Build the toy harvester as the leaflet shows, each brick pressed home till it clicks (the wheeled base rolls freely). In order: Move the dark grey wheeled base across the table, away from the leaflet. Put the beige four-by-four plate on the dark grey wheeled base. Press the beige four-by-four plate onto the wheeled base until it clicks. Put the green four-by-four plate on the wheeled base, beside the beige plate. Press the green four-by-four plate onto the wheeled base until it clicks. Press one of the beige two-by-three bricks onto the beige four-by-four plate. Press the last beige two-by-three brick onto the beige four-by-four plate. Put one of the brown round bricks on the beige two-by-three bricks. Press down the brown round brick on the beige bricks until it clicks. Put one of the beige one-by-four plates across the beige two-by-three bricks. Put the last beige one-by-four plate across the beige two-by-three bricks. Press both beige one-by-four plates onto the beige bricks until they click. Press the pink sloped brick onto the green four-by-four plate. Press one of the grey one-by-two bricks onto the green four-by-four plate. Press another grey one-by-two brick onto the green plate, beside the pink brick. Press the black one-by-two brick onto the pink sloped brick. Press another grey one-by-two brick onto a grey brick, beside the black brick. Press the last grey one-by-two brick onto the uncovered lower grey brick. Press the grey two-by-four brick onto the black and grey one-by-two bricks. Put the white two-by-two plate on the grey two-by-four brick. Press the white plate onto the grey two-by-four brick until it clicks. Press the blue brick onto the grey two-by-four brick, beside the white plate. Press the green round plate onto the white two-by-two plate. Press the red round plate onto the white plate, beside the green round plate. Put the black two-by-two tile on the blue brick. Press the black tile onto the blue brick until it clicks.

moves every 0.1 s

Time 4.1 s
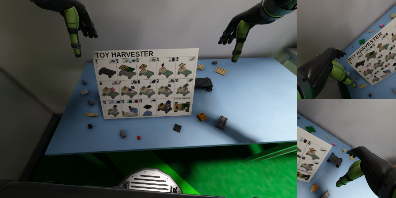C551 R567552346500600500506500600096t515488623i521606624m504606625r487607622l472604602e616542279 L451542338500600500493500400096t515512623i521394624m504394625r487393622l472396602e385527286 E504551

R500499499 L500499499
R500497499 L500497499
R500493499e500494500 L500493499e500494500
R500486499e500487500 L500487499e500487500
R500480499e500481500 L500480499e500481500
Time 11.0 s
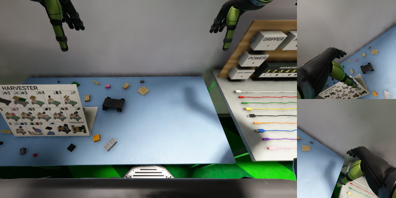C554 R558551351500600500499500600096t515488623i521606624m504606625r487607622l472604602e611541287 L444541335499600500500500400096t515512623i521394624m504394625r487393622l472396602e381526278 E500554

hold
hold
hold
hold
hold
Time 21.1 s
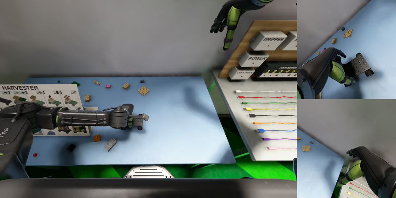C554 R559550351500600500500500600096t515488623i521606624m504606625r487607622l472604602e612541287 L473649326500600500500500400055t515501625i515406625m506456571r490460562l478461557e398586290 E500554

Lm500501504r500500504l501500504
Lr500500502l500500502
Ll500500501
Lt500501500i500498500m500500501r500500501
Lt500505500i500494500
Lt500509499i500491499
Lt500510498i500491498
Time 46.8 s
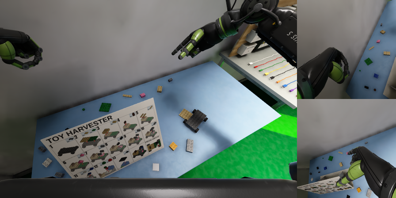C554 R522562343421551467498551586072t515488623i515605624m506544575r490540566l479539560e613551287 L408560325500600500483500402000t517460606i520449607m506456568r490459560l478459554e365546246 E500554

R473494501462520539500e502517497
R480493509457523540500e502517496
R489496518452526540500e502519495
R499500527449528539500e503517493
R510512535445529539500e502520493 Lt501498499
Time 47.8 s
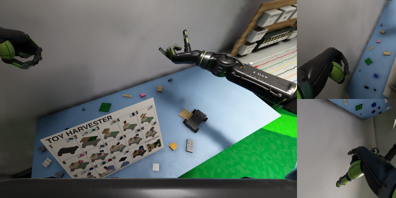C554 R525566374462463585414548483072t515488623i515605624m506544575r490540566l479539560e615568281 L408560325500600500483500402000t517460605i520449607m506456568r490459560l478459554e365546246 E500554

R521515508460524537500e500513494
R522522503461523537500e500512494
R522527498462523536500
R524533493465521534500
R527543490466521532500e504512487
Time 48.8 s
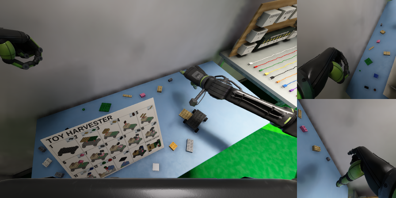C554 R553617363515583553440465571072t515488623i515605624m506544575r490540566l479539560e618579270 L408560325500600500483500402000t517460605i520449607m506456568r490459560l478459554e365546246 E500554

R518544469475523516500e504503490
R516538469478522513500e503503491
R514532471481520511500e502503492
R512526474484518509500e502502494
R510520478487515506500
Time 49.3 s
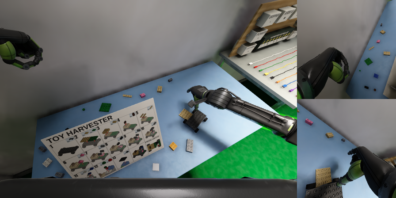C554 R561638347504599513480488597072t515488623i515605624m506544575r490540566l479539560e620581265 L408560325500600500483500402000t517460605i520449607m506456568r490459560l478459554e365546246 E500554

R507515481490511504500
R505510486493508503500
R503506491495505502500
R502502496497503501500
hold
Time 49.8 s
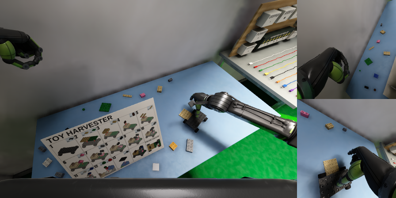C554 R563644340500600500494500600072t515488623i515605624m506544575r490540566l479539560e620582264 L408560326500600500483500402000t517460605i520449607m506456568r490459560l478459554e365546246 E500554

hold
R500499499
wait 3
R501498498
hold
hold
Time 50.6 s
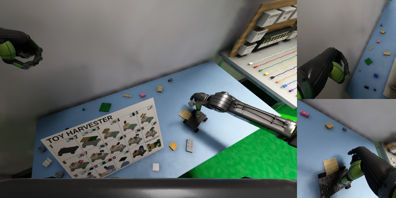C554 R563643339500600500494500600072t515488623i515605624m506544575r490540566l479539560e621581263 L408560326500600500483500402000t517460605i520449607m506456568r490459560l478459554e365546246 E500554

hold
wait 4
R500488499t500510501i500484501
R500475499t500512501i500483498
R501461500t500513501i500485496
R500451500t500510497i501486483
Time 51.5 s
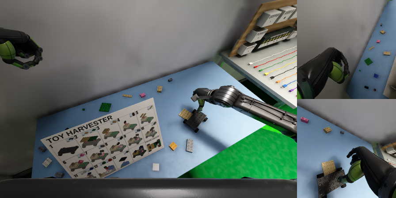C554 R563634339500600500494500600051t515499624i515588622m506544575r490540566l479539560e622578264 L408560326500600500483500402000t517460605i520449607m506456568r490459560l478459554e365546246 E500554

R500445499t500511491i501488485
R500446499t501513483i501490489
R500457499t500510485i500498497e503484505
R500475499t501511490i501496499 Li500501499
R501509500t499504501i501493498m500500499r500500499l500500499
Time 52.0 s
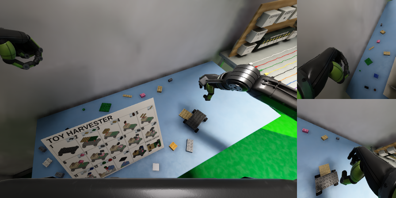C554 R563611340500600500494500600025t516519607i517574607m506544575r490540566l479539560e624570266 L408560326500600500483500402000t517460605i520449607m506456568r490459560l478459554e365546246 E500554

R500539500t500501500i500497500r500501500l500501500 Lt500499499
R501554499t500504498i500496499r500500499
R500555499501500500500t502514494i502490497m500500497r500500498l500501498 Lt500499500
R500555498t501502499i500502501m500500501r499500500l500499500
R500553498m500500501r500500501l500499500
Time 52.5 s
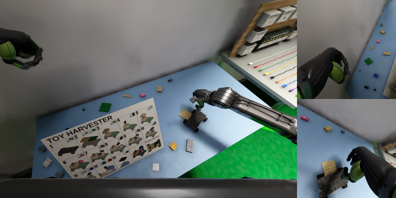C554 R563640340500600500494500600014t517526605i518567607m506544573r490540565l479539559e621579264 L408560326500600500483500402000t517460606i519449607m506456568r490459560l478459554e365546246 E500554

R500549498e493517499
R501543499
R501533499
R500522499
R500510499
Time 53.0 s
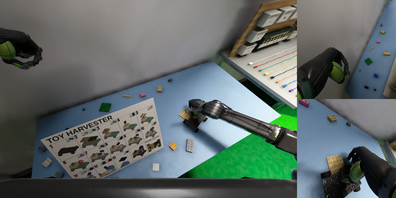C554 R563658340500600500494500600021t517522606i517572608m506544574r490540566l479539559e617587263 L408560326500600500483500402000t517460606i519449607m506456568r490459560l478459554e365546246 E500554

R500502499
hold
Li501502499
Lt501498499
Li500502499
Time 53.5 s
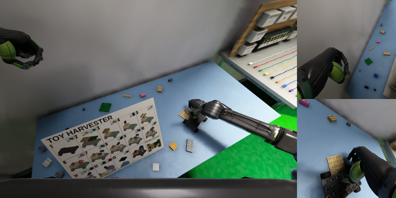C554 R563658340500600500494500600021t517522606i517572608m506544574r490540566l479539559e617588264 L408560326500600500483500402000t517460605i520449607m506456568r490459560l478459554e365546246 E500554

hold
hold
R501501498500499500500t499500500
R501503497
R501507497
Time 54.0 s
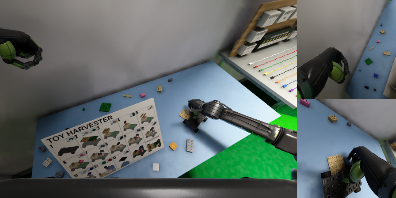C554 R563659340500600500493500600020t516522605i517572608m506544574r490540566l479539559e617588264 L408560326500600500483500402000t517460605i519449607m506456568r490459560l478459554e365546246 E500554

R501511497
R501512497
hold
R502509498t502498503
R502507498
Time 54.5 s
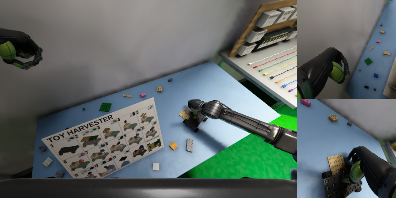C554 R563659340500600499493501600020t515523604i517572608m506544574r490540566l479539559e617588264 L408560326500600500483500402000t517460605i519449607m506456568r490459560l478459554e365546247 E500554

R502506498501500500500t503497504
R502504498
hold
R501503498t502498503
Rt501498503
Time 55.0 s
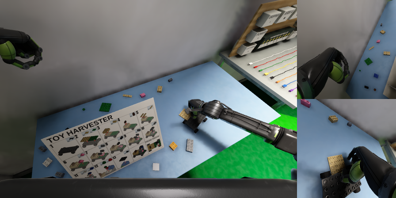C554 R563658340500600500493500600022t518521607i517572608m506544574r490540566l479539559e617588264 L408560326500600500483500402000t517460605i519449607m506456568r490459560l478459554e365546246 E500554

R502503498
hold
Rt499500501
hold
Rt498500500 Lt500499499
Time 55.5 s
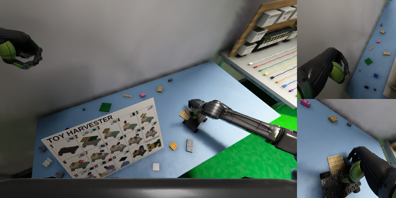C554 R563658340500600500493500600022t518521608i517572608m506544574r490540566l479539559e618588264 L408560326500600500483500402000t517460605i519449607m506456568r490459560l478459554e365546246 E500554

hold
hold
Rt499499500
hold
Rt499499500
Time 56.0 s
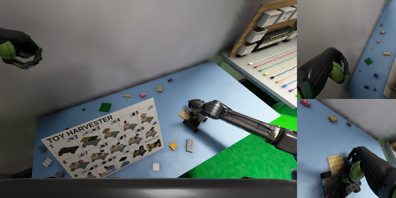C554 R563658340500600500493500600021t517522606i517572608m506544574r490540566l479539559e617588264 L408560326500600500483500402000t517461605i519449607m506456568r490459560l478459554e365546246 E500554

R501501498
R501499498
hold
R501498498
R501497498
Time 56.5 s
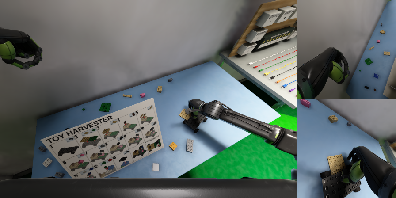C554 R563658339500600500493500600021t516521607i517572608m506544574r490540566l479539559e617588263 L408560326500600500483500402000t517461605i519449607m506456568r490459560l478459554e365546246 E500554

R501496499
R500490500 Lt501498500
R500486500t501501500
R501494500
R501505499
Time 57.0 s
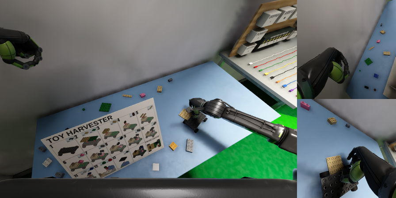C554 R563655339500600500493500600021t517522607i517572608m506544574r490540566l479539559e618586263 L408560326500600500483500402000t517460606i519449607m506456568r490459560l478459554e365546246 E500554

R500511499
R500511499 Lt500499499
R500507499
hold
hold
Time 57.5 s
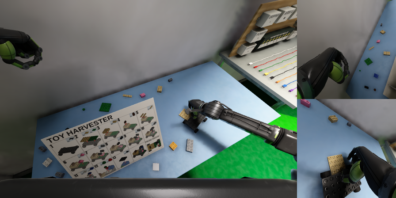C554 R563658340500600500493500600021t517522606i517572608m506544574r490540566l479539559e617588263 L408560326500600500483500402000t517461605i519449607m506456568r490459560l478459554e365546246 E500554

R501503499
hold
Rt500500501
hold
hold
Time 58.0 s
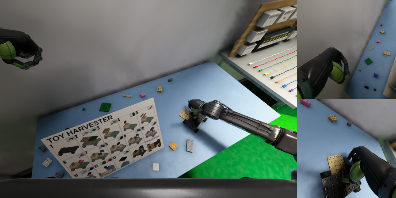C554 R563659340500600500493500600021t517522606i517572608m506544574r490540566l479539559e617588263 L408560326500600500483500402000t517461605i519449607m506456568r490459560l478459554e365546246 E500554

Rt500499501
hold
R500504498
R500508498
R501512498
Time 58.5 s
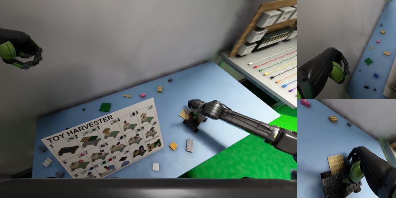C554 R563659340500600500493500600021t515522605i517572608m506544574r490540566l479539559e617588264 L408560326500600500483500402000t517461605i519449607m506456568r490459560l478459554e365546246 E500554

R501513497
R501512497
R502510498t502498503
R502507498
R502506498
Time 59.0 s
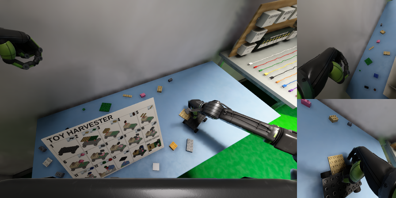C554 R563659340500600499493501600021t516522605i517572608m506544574r490540566l479539559e617588264 L408560326500600500483500402000t517461605i519449607m506456568r490459560l478459554e365546246 E500554

R502505498t502498503
R502504498
R501503498 Lt501498500
hold
hold
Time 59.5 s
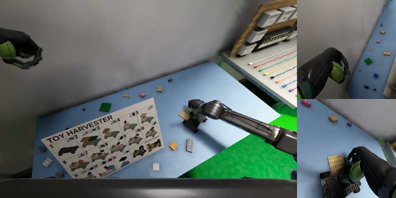C554 R563658340500600500493500600022t518521607i517572608m506544574r490540566l479539559e617588263 L408560326500600500483500402000t517460606i519449607m506456568r490459560l478459554e365546246 E500554

hold
hold
Rt500500502
hold
R502502498
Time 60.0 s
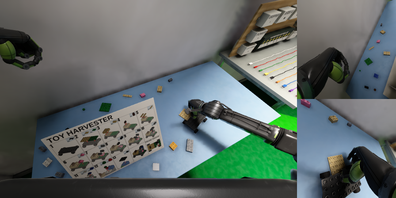C554 R563658340500600500493500600021t517522607i517572608m506544574r490540566l479539559e617588263 L408560326500600500483500402000t517460606i519449607m506456568r490459560l478459554e365546246 E500554

R502501498t500500501
R501500498
R501500498t499499500 Lt500499499
R501499499
R501497499
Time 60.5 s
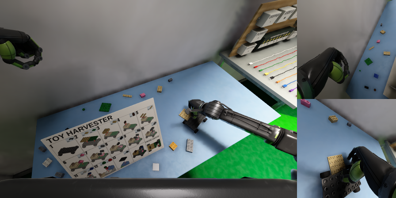C554 R563658339500600500493500600021t517522608i517572608m506544574r490540566l479539559e617588263 L408560326500600500483500402000t517460606i519449607m506456568r490459560l478459554e365546246 E500554

R501491499t499499500
R501486499t500500499
R500493499t500500499
R500504499
R500511499
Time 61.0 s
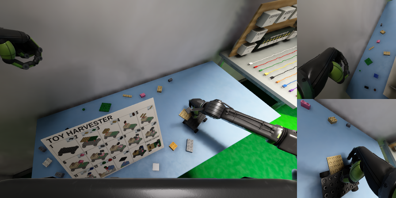C554 R563657339500600500493500600021t517522607i517572608m506544574r490540566l479539559e618587263 L408560326500600500483500402000t517461605i519449607m506456568r490459560l478459554e365546246 E500554

R500512499
R500507499
R501503498
hold
hold
